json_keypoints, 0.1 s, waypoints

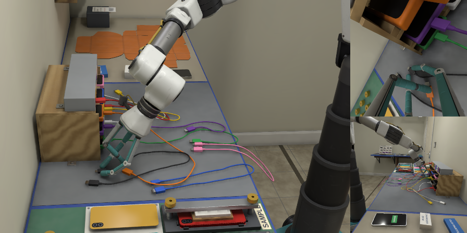R 743 -159 870, 55 -18 -82, -77 26 -58, 45, tips 0 53 154, 15 8 200, -15 8 200. Base. Camera 1068 762 1596, -44 -74 -50, -87 48 5
{"arm": {"points": [676.9, -137.0, 967.6, 767.8, -167.4, 888.4, 717.4, -150.7, 850.9], "thumb": [0.0, 53.3, 154.3], "index": [14.7, 7.7, 199.9], "middle": [-14.7, 8.1, 200.1]}, "base": [0.0, 0.0, 0.000]}

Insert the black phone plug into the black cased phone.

{"arm": {"points": [675.3, -137.4, 957.4, 766.9, -166.8, 878.4, 715.9, -150.3, 840.5], "thumb": [0.0, 53.5, 154.5], "index": [15.4, 8.5, 200.0], "middle": [-15.1, 8.7, 200.0]}, "base": [0.5, 0.1, 0.000]}
